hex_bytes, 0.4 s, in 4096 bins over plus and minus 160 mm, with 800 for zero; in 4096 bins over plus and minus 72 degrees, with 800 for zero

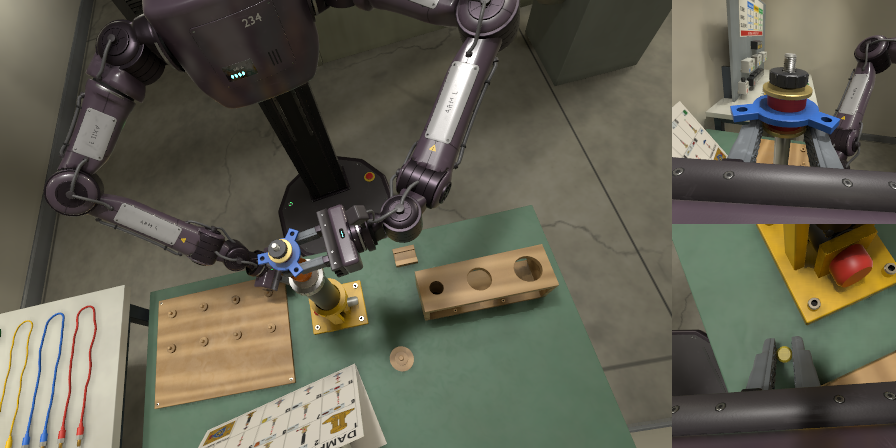R -324 1017 298, 56 82 -11, -19 0 -98, 15. L -217 612 219, -97 3 -25, -25 0 97, 40. Base. Camera 1745, -19 89 40, 98 21 0

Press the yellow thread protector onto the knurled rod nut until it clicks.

A3B81147E800800800FEF800800800800800800B83800800800
